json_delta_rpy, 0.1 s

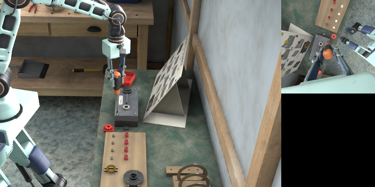R 442 201 240, 0 0 -100, -66 -75 0, 32. Base. Camera 799 -1054 1051, -16 81 -56, 98 22 3

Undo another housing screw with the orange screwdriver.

{"arm": {"position": {"x": -0.4, "y": -0.8, "z": 0.1}, "rotation": {"roll": 0.0, "pitch": 0.0, "yaw": 12.9}, "grip": 0.00}}
